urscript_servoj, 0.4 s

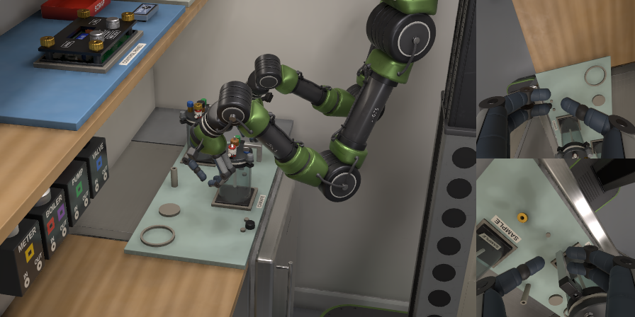R joints -32 7 114 -33 -100 -125, 472 -32 144, -2 7 -100, -83 55 6, 28, tips 0 -23 130, 12 22 131, -12 22 130. L joints 31 15 123 31 -107 148, 486 399 247, 1 0 -100, 95 -33 1, 13, tips 0 16 129, 12 -15 131, -12 -15 130. Torso joints 699. Base. Camera 124 1795 1117, 18 -85 -49, -98 -21 0
servoj([-0.5601, 0.1267, 1.9964, -0.5690, -1.7536, -2.1888]) # right
rq_move(198) # right
set_thumb([0.000, -0.023, 0.130]) # right
set_index([0.012, 0.022, 0.131]) # right
set_middle([-0.012, 0.022, 0.130]) # right
servoj([0.5397, 0.2688, 2.1466, 0.5464, -1.8675, 2.5809]) # left
rq_move(228) # left
set_thumb([0.000, 0.016, 0.129]) # left
set_index([0.012, -0.015, 0.131]) # left
set_middle([-0.012, -0.015, 0.130]) # left
set_torso([0.699])
set_base([0.000, 0.000, 0.0000])

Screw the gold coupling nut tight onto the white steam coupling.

servoj([-0.3541, 0.1045, 1.8164, -0.5128, -1.6482, -2.0899]) # right
rq_move(197) # right
set_thumb([0.000, -0.024, 0.130]) # right
set_thumb([0.000, 0.015, 0.129]) # left
set_index([0.012, -0.015, 0.130]) # left
set_middle([-0.012, -0.014, 0.130]) # left
set_base([0.000, 0.000, -0.0002])
